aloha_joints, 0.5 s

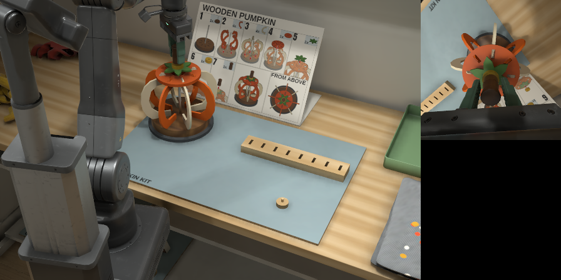R joints 1 25 78 0 76 -131, 536 -72 246, 0 0 -100, 77 64 0, 37. Torso joints 413. Camera -962 -487 1137, 77 17 -61, 20 -98 -2
[0.014, 0.443, 1.368, -0.001, 1.333, -2.278, 0.34, 0.413]

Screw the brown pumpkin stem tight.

[0.015, 0.442, 1.368, 0.002, 1.334, -2.922, 0.00, 0.413]
